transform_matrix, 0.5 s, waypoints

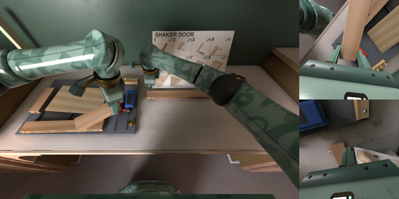R 624 0 823, 21 1 -98, 98 0 21, 0. L 414 140 925, -5 17 -98, 86 52 5, 50. Base. Head 0 53. Camera 181 0 1270, 60 0 -80, 0 -100 0
right matrix: -0.003 0.978 0.206 0.624 1.000 0.002 0.009 0.000 0.008 0.206 -0.978 0.823; gripper: 0.000
left matrix: -0.516 0.855 -0.048 0.414 0.840 0.516 0.168 0.140 0.168 0.046 -0.985 0.925; gripper: 0.050
base: 0.000 0.000 0.000
head: 0.000 0.922

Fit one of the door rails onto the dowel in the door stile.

right matrix: -0.004 0.978 0.207 0.624 1.000 0.002 0.009 0.001 0.009 0.207 -0.978 0.823
left matrix: 0.119 0.989 0.089 0.358 0.973 -0.134 0.189 0.093 0.199 0.064 -0.978 0.930; gripper: 0.040
